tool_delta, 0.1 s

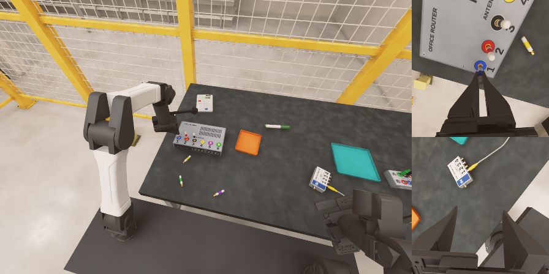R 423 515 119, 32 85 43, 28 35 -89, 75. L -133 612 500, 0 100 -1, 23 -1 -97, 7. Camera 699, 0 79 61, 100 0 0

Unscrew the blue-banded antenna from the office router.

R500500500 L500500500500500500520
